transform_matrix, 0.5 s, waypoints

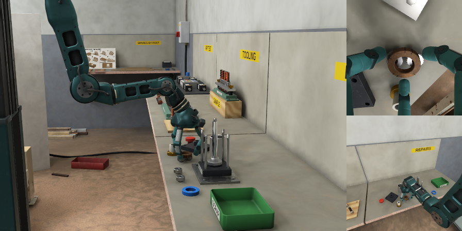R 480 30 32, 0 0 -100, -100 10 0, 59, tips 0 -38 152, 33 19 152, -33 19 152. Base. Camera 192 -1298 433, 18 96 -20, 98 -18 -1
matrix: -0.098 -0.995 -0.003 0.480 -0.995 0.098 0.003 0.030 -0.002 0.003 -1.000 0.032; gripper: 0.059; thumb: 0.000 -0.038 0.152; index: 0.033 0.019 0.152; middle: -0.033 0.019 0.152
base: 0.000 0.000 0.000

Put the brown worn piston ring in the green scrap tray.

matrix: -0.108 -0.994 -0.003 0.480 -0.994 0.108 0.003 0.030 -0.002 0.004 -1.000 0.032; gripper: 0.044; thumb: 0.000 -0.029 0.152; index: 0.026 0.015 0.152; middle: -0.026 0.015 0.152
